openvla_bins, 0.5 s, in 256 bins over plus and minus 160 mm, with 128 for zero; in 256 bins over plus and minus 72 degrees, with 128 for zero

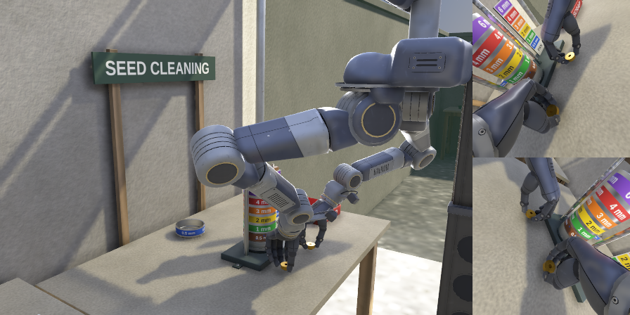R 231 267 1250, -2 98 19, -98 2 -17, 22, tips 15 29 124, 21 66 125, 4 65 126, -13 60 122, -27 62 109. L 142 295 1124, 1 98 22, 17 21 -96, 20, tips 15 -27 124, 22 -60 125, 4 -63 125, -13 -55 122, -27 -57 109. Base. Camera 561, 0 -98 -21

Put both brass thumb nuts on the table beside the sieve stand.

127 138 131 129 128 128 62 127 115 132 128 136 130 128 135 130 128 130 128 128 129 128 128 137 131 128 128 128 58 127 142 131 129 119 131 128 120 131 128 126 128 128 126 128 128 128 128
